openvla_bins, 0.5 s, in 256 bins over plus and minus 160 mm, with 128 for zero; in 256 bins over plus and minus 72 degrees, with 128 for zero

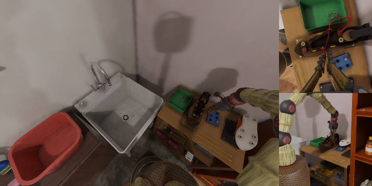R 541 142 781, -11 47 87, 75 -54 39, 2. Base. Head 39 54. Camera 841, 0 -59 -81

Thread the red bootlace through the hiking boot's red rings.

125 126 128 136 123 132 0 128 128 128 128 128
